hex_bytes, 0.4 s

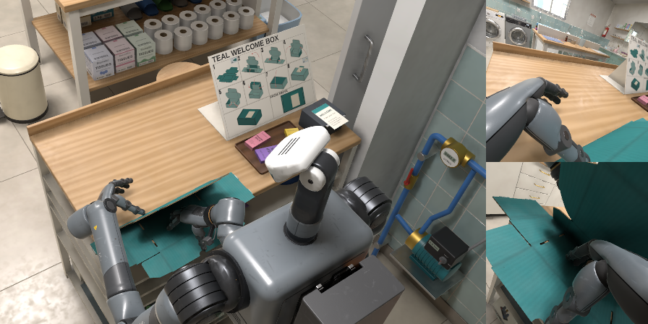R -24 1343 946, -9 100 2, -83 -8 55, 96, tips 17 -13 122, 29 106 123, 6 107 124, -18 107 121. L -191 1297 1036, 72 57 38, 46 1 -89, 96, tips 18 11 122, 29 -107 123, 6 -107 125, -18 -107 121. Base. Camera 1357, 8 73 68, 99 -10 0

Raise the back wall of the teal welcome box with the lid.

8008008008008008000008008008008008008008008008008008008007CE88684182F7A2837000800800800800800800800800800800800800800800800
